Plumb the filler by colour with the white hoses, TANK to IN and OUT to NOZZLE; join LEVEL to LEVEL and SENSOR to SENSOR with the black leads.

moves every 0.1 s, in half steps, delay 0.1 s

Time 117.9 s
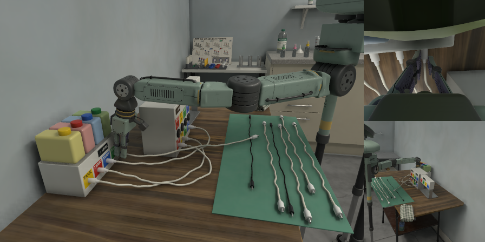C522 R439605447479597507530500596015e541549426

R515502517 B504511501
R515502519 B504512501
R515502519 B504513500
R515502519e498494500 B505513500
R517502523e498494500 B505514500
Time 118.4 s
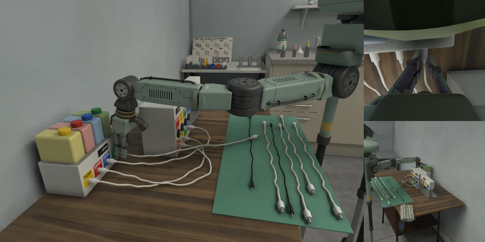C522 R439605447478597507530499595015e540550420

R517502523e498496500 B505515500
R517502525498500496500 B505515500
R517502525 B506516500
R517502527 B506516501
R515502527 B506516501
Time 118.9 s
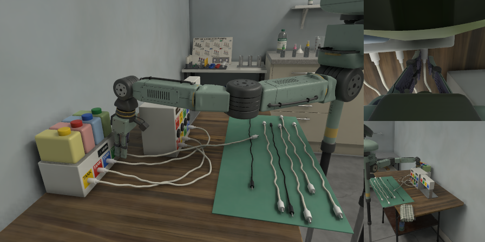C522 R439605447479597507530500595015e538549412

R515502523 B505515500
R515502523 B505515500
R515502523 B505515500
R515502523 B505515500
R515502519 B505514500
